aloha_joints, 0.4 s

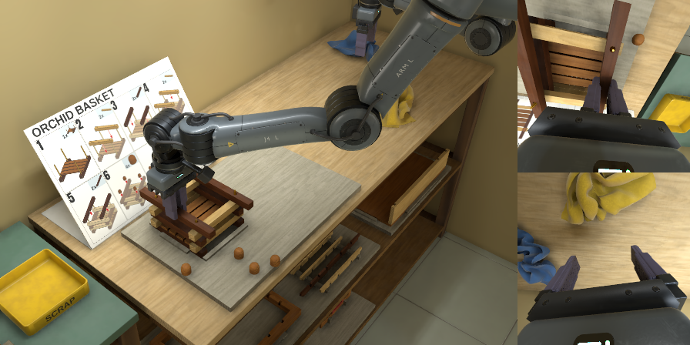R joints -11 -2 20 114 8 -103 -28, 336 -375 174, 0 0 -100, 0 100 0, 94. L joints 21 10 21 63 -26 -86 -12, 520 426 110, 0 0 -100, 26 97 0, 17. Torso joints 630. Base. Camera -20 1189 958, 32 -71 -63, -91 -41 0
[0.363, 0.181, 0.368, 1.105, -0.459, -1.502, -0.212, 0.18, -0.200, -0.040, 0.348, 1.990, 0.142, -1.791, -0.487, 1.00, 0.630, 0.000, 0.000, 0.000]

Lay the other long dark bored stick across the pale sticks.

[0.363, 0.187, 0.357, 1.084, -0.452, -1.478, -0.212, 0.32, -0.200, -0.040, 0.348, 1.990, 0.142, -1.791, -0.488, 1.00, 0.630, 0.000, 0.000, 0.000]
